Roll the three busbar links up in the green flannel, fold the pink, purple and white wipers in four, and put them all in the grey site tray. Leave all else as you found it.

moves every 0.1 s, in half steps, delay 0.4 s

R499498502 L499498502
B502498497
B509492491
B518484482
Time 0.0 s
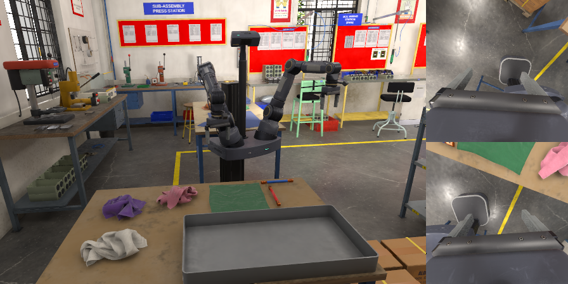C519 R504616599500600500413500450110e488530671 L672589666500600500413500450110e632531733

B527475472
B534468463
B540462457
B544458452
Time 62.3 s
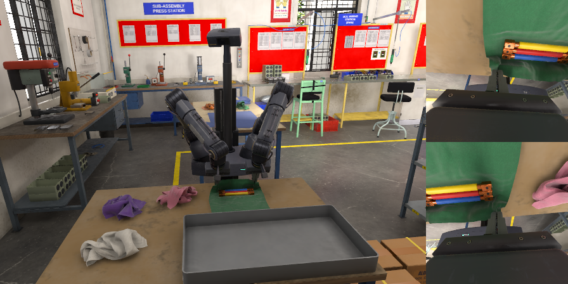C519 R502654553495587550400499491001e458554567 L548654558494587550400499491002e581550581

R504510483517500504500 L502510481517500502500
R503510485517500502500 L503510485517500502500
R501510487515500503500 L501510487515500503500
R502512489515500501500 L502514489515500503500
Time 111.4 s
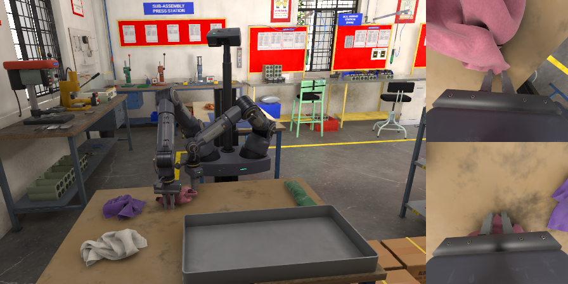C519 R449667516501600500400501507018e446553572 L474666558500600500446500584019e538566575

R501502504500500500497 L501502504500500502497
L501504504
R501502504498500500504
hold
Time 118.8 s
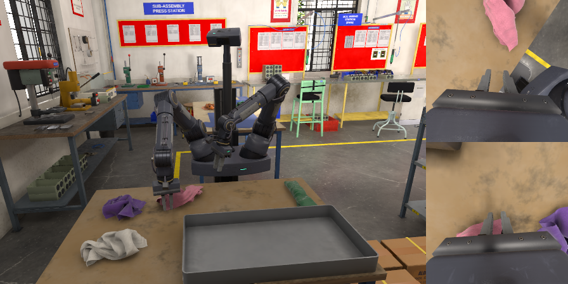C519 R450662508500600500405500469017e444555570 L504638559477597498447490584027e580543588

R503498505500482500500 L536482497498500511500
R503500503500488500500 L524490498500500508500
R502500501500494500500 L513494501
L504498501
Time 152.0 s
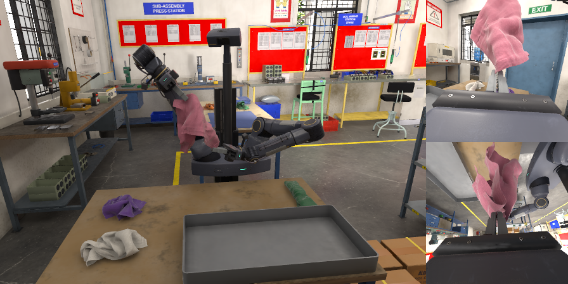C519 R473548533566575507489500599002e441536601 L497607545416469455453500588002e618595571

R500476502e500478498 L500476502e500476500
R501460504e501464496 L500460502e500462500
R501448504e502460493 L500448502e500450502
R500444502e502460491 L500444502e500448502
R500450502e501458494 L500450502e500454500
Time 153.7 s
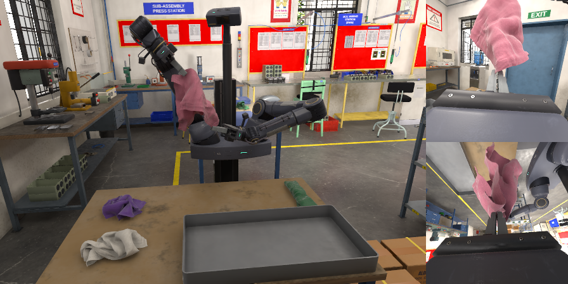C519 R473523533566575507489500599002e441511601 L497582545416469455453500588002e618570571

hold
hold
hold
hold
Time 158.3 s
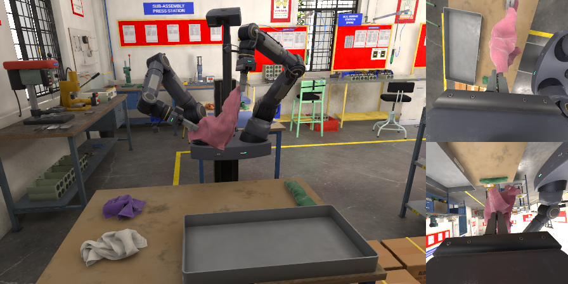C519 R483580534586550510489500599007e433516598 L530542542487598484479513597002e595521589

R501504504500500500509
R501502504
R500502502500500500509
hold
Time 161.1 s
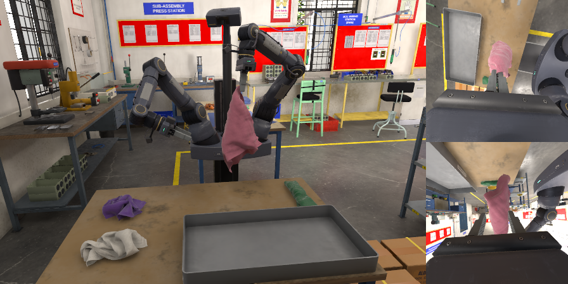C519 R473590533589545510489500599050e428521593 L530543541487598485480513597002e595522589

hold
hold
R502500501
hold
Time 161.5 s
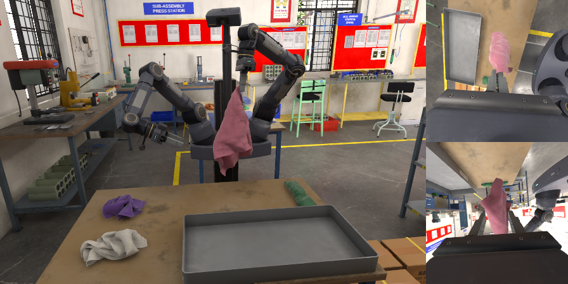C519 R466595532590542510489500599050e425526590 L530543541487598485480513597002e595522589

R502498501
hold
hold
hold
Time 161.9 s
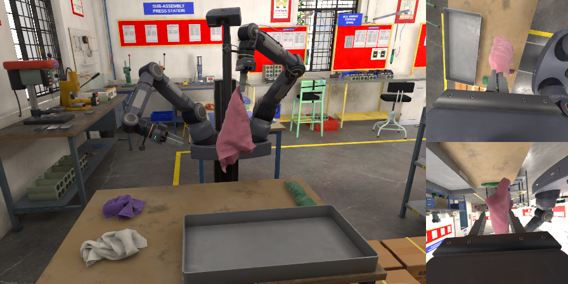C519 R466595532590542510489500599050e425526590 L530543541487598485480513597002e595522589

hold
hold
hold
hold
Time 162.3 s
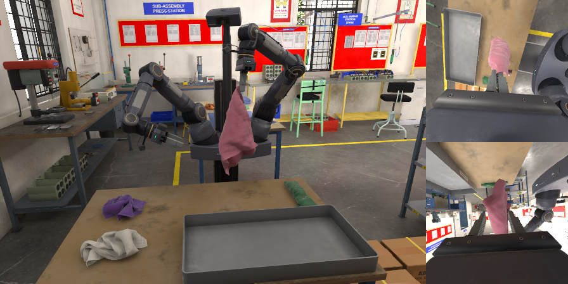C519 R466595532590542510489500599050e425526590 L530543541487598485480513597002e595522589

hold
hold
hold
hold
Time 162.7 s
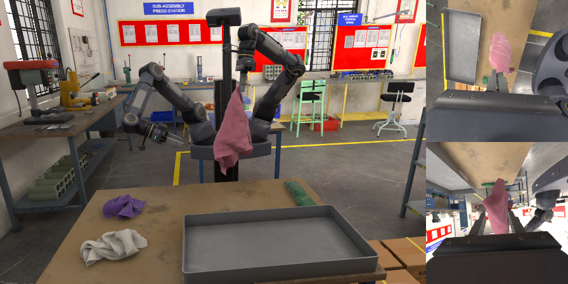C519 R466595532590542510489500599050e425526590 L530543541487598485480513597002e595522589

hold
hold
hold
hold
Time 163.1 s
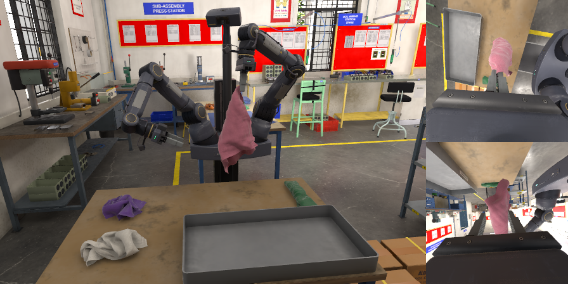C519 R466595532590542510489500599050e425526590 L530543541487598485480513597002e595522589

hold
hold
hold
hold
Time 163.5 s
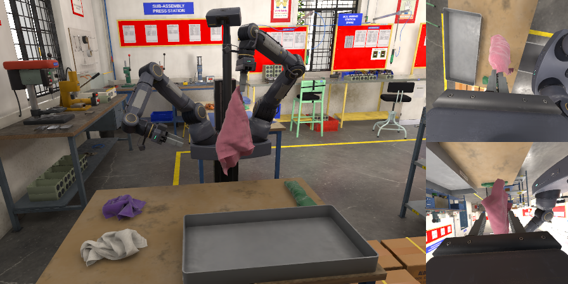C519 R466595532590542510489500599050e425526590 L530543541487598485480513597002e595522589

hold
hold
hold
hold
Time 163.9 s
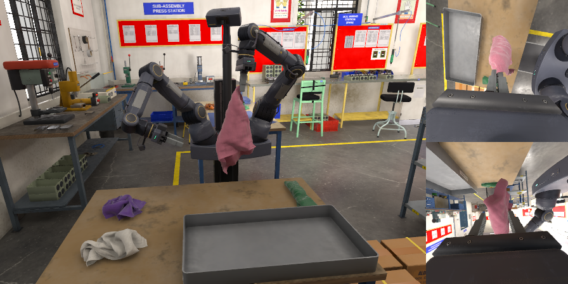C519 R466595532590542510489500599050e425526590 L530543541487598485480513597002e595522589

hold
hold
hold
hold
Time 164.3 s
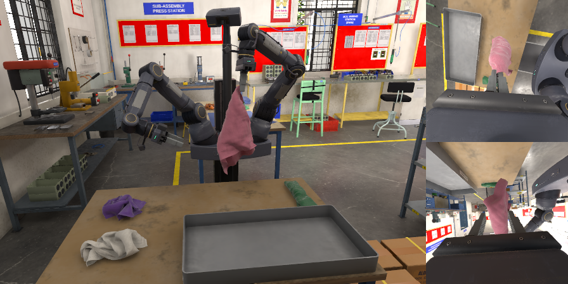C519 R466595532590542510489500599050e425526590 L530543541487598485480513597002e595522589

hold
hold
hold
hold
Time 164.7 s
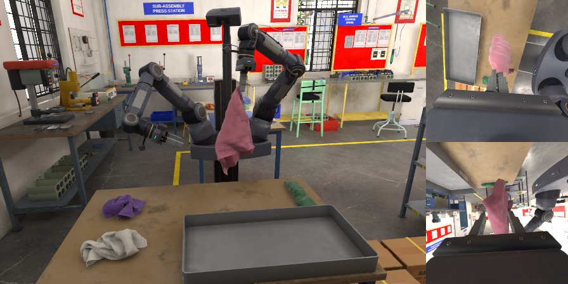C519 R466595532590542510489500599050e425526590 L530543541487598485480513597002e595522589

hold
hold
hold
hold
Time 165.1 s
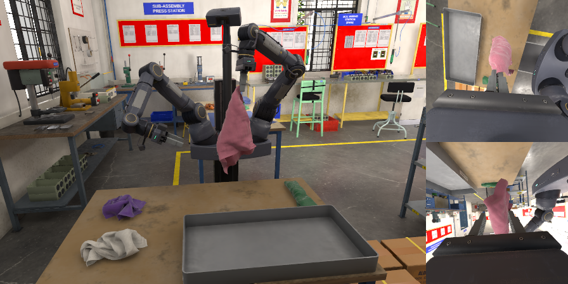C519 R466595532590542510489500599050e425526590 L530543541487598485480513597002e595522589

hold
hold
hold
hold
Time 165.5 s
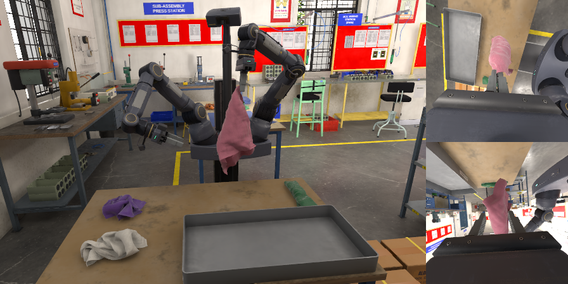C519 R466595532590542510489500599050e425526590 L530543541487598485480513597002e595522589

hold
hold
hold
hold
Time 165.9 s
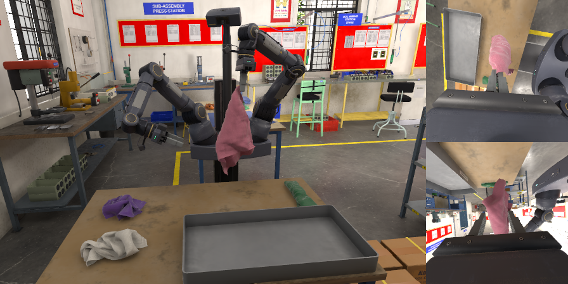C519 R466595532590542510489500599050e425526590 L530543541487598485480513597002e595522589

hold
hold
hold
hold
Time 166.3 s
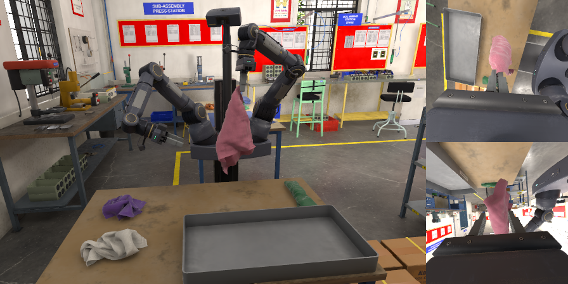C519 R466595532590542510489500599050e425526590 L530543541487598485480513597002e595522589

hold
hold
hold
hold
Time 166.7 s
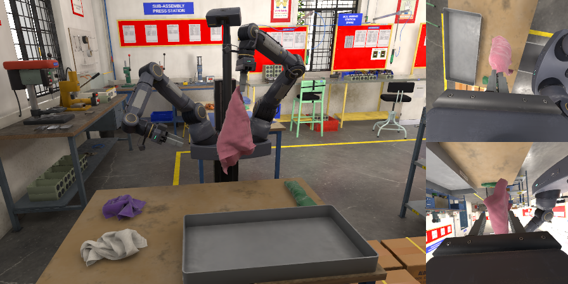C519 R466595532590542510489500599050e425526590 L530543541487598485480513597002e595522589

hold
hold
hold
hold
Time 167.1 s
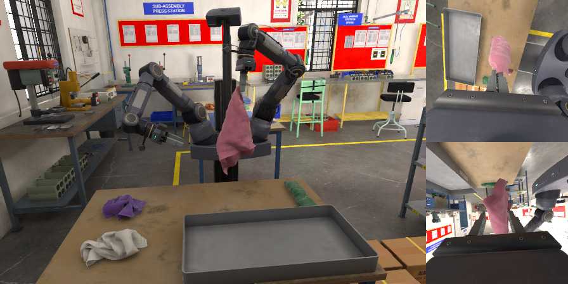C519 R466595532590542510489500599050e425526590 L530543541487598485480513597002e595522589

hold
hold
hold
hold
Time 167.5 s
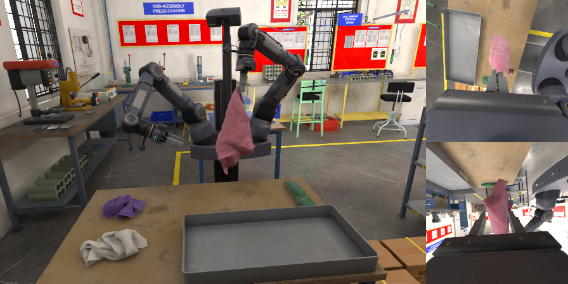C519 R466595532590542510489500599050e425526590 L530543541487598485480513597002e595522589

hold
hold
hold
hold
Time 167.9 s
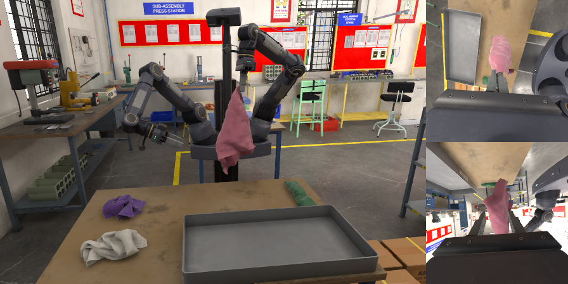C519 R466595532590542510489500599050e425526590 L530543541487598485480513597002e595522589

hold
hold
R503500503 L502498501500498500500e496492509
R503500505500500498500 L502500501500494500500e495488514
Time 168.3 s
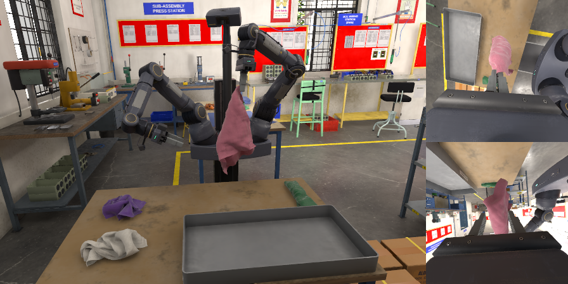C519 R466595532590542510489500599050e425526590 L530543541487598485480513597002e595522589

R506502507 L500498502500490500500e495488512
R508504508501502496500 L500500500500486502500e496490507
R511506512501502496500 L499500496501482504500
R512506514501502494500 L501502494501478504500
R513506513499502494500 L501500494501474504500
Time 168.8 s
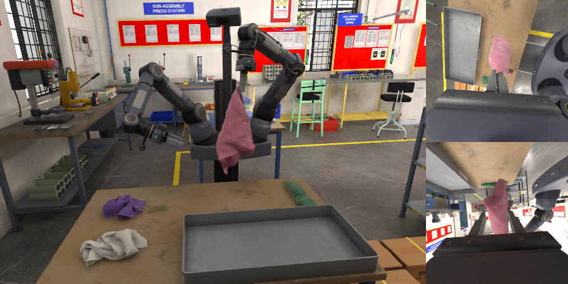C519 R467595532590542510489500599050e425526590 L530543541488598485479512597002e595520591

R516508515501502494496 L499500494501470504500
R516510517500502492500 L499500494501468504500
R517510519500502492500 L499500494503466503500
R517512519500502492500 L498500492503464505500
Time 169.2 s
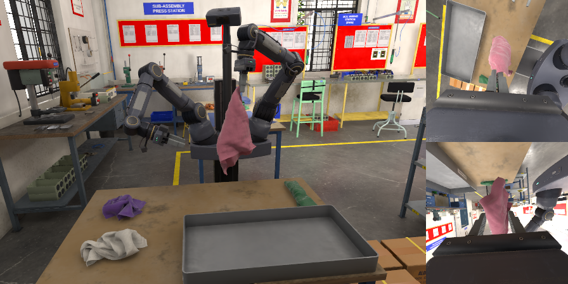C519 R468597534591540509490500600050e424526590 L530543540488598484468511594002e594519592

R519512518500502492500 L498502490503462505500
R519512520500504492500e486512501 L498502490501462506500
R519512520500504492500 L496502491501460506500
R517512520500502492500 L498500492501462506500
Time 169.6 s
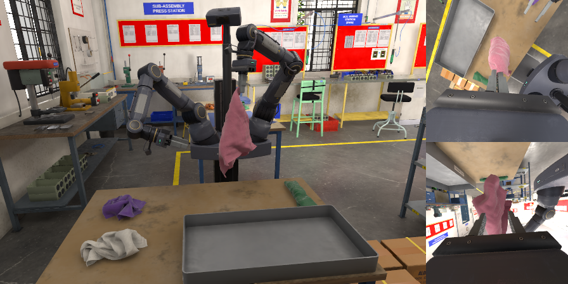C519 R471599537594534508492500600046e423527590 L529543538489598483446509584002e592518592

R519510520502502489500 L498502492503462505500
R519512518502502489500 L498502492503464505500
R519512518500502492500 L498502492503466503500
R516510517500502492500 L500500492501466504500e489504490
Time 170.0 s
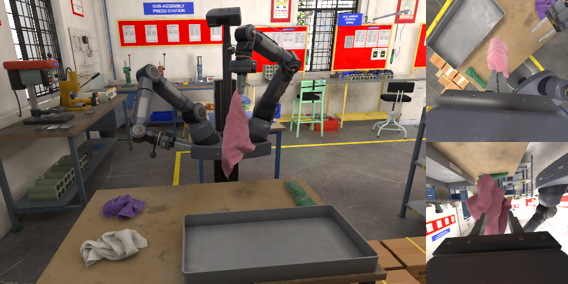C519 R475602540596528505494501600046e421528591 L528544536490598482425505566002e590517592

R516508517501502494500 L499500494501468504500
R514508515501502494500 L499500496501472504500
R513508513501502494500 L499500496501474504500
R511506512 L501500496501478504500
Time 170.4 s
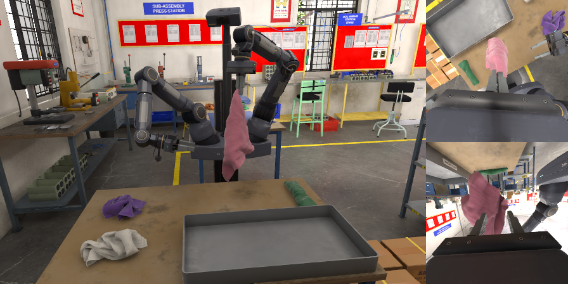C519 R478605543598521504496500600046e419531590 L527545533492598482410501544002e587517591

R509504510499502496494 L501500498501484504500
R508502508 L502500500502488501500
R506502507
R503500503 L500500502500496500500
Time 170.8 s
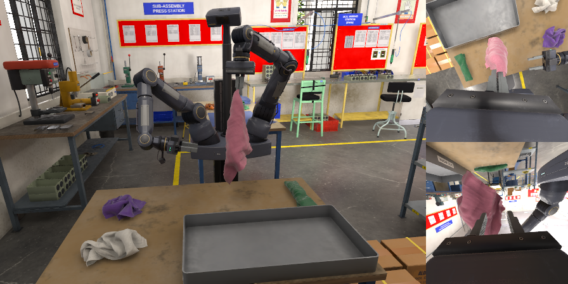C519 R481606546599517503497500600046e418533589 L527545532493598481404498527002e585518590

hold
hold
hold
hold
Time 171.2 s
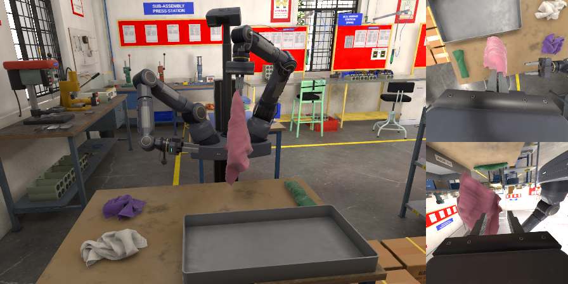C519 R482608547599514502498500600046e417534589 L526545531493598482401496516002e584518590

hold
hold
hold
L503498503
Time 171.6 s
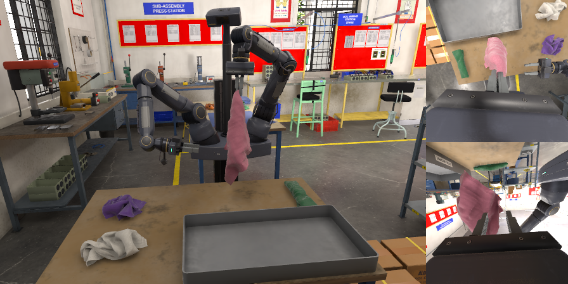C519 R482608547599514502498500600040e417534589 L526545531494598482401496515002e584518590

L505498503
hold
hold
hold
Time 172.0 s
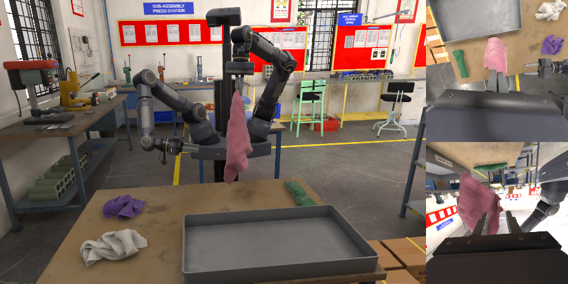C519 R482608547599514502498500600040e417534589 L526545531494598482401496515002e584518590

hold
hold
hold
hold
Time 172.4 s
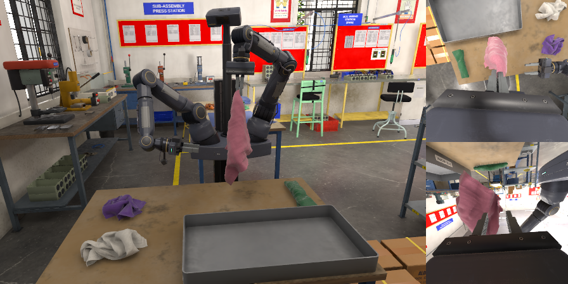C519 R482608547599514502498500600040e417534589 L527545531494598482401496515002e585518590

hold
R514498505
R526498506500500500496
R547498509
R562498512
R573498513
R578498514
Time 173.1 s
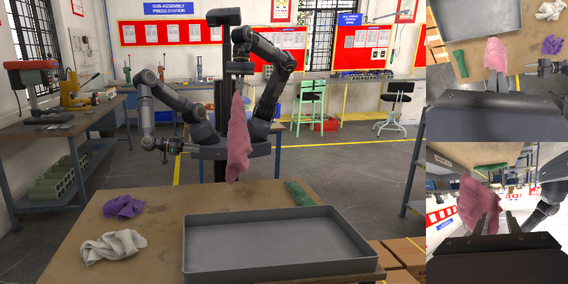C519 R483608548599514502498500600040e417534589 L527545531494598482401496515002e585518590

R576496515500500500500
R569498514500500500492
R552498510
R535498508
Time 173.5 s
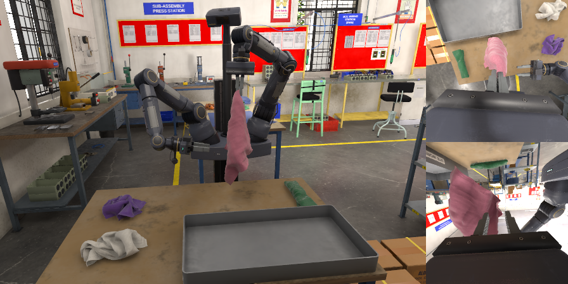C519 R496608549599514502498500600036e420533587 L527545531494598482401496515002e585518590

R517498504
hold
hold
R500498502
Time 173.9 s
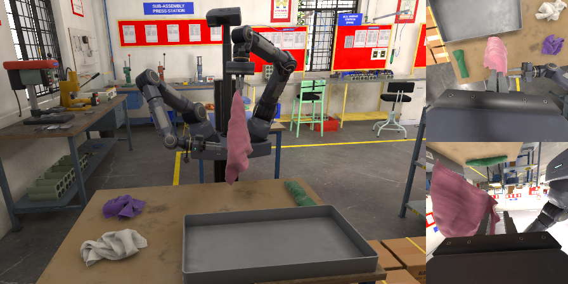C519 R508608551599514502498500600028e422534583 L527545531494598482401496515002e585518590

R503498503
R511500502
R521502501
R531506501
R537506501
R535506502
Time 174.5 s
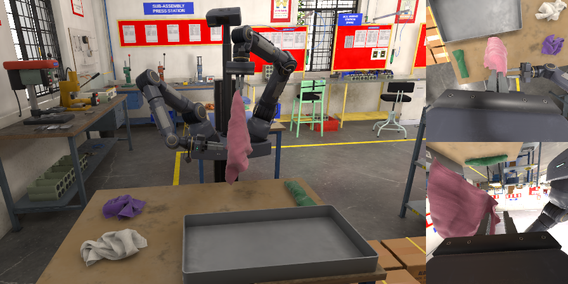C519 R510607552599514502498500600028e423534582 L527545531494598482401496515002e585518590

R527504502
R515502503
hold
hold
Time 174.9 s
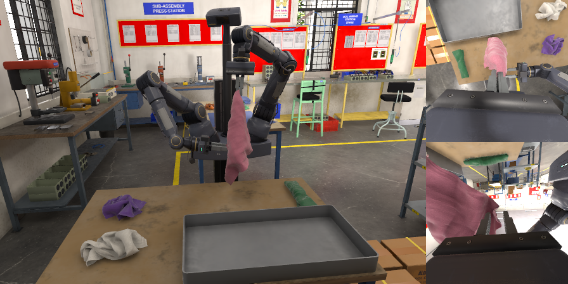C519 R516609551599514502498500600028e424536579 L527545531494598482401496515002e585518590

hold
hold
R500498502500500500472
hold
hold
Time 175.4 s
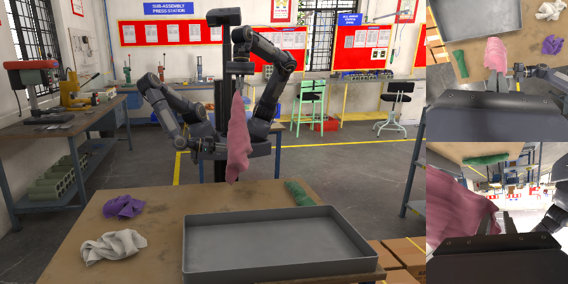C519 R519609551599514502498500600028e425537577 L527545531494598482401496515002e585517590

hold
hold
hold
hold
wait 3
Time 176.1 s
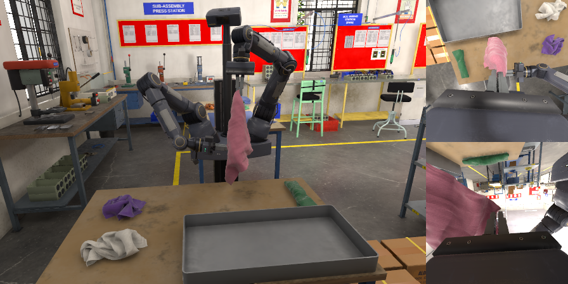C519 R519609551599514502498500600002e425537577 L527545531494598482401496515002e585517590

hold
hold
hold
R500498500500500502500 L505498503500502500500
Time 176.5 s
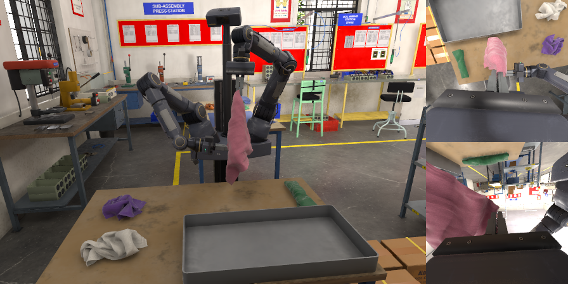C519 R519609551599514502498500600002e425537577 L527545531494598482401496515002e585517590

R497496497499498506500 L509500502500506498500
R494494493500496510500 L519502502501512498500
R490494492501496514500 L525502500501518496500
R489492488500496518500 L531502499501522496500
R486490485501496522500 L535504500501526494500
R486488483502494524500 L539506499501528494500
R483486481500494525500 L543506498500530492500
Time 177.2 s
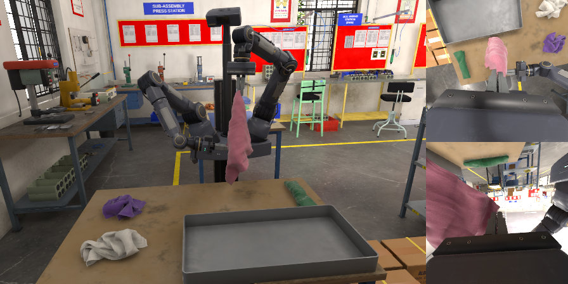C519 R518609550598518504496500600002e426535578 L528546531494598482402497520002e586518590

R485486481500494525500 L541506498501530494500
R485486481498496525500 L541508500501530494500
R487484481497498523500 L541510500501528494500e525510500
R489480480497498521500 L543510500502528493500e524510498
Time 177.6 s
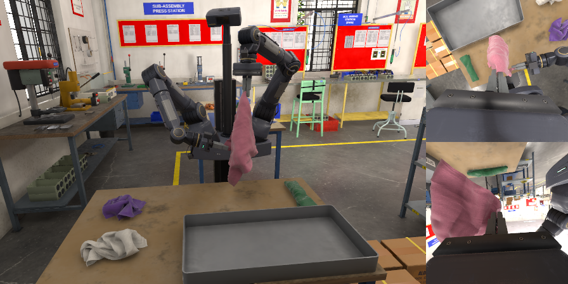C519 R516607548595530506494498600002e431527582 L534547530495599484406501534002e590518591

R490476478497498521500 L546512501502530493500e525508502
R490474474495498524500 L548514503502532493500e528506506
R490472474495498524500 L550516502502530493500
R490466474495498524500 L552518502502530493500
